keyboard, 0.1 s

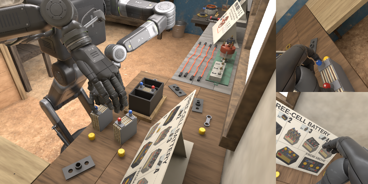R -79 331 421, 0 100 0, 81 0 -58, 96, tips 15 -12 123, 21 106 124, 4 106 125, -13 107 122, -28 104 102. L -148 553 640, 1 100 -1, 51 0 86, 45, tips 15 -6 125, 13 -88 125, 6 -43 64, -10 -41 57, -21 -40 52. Base. Camera 671, 1 61 80, 100 -2 0

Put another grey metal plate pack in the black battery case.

L> r3 x15
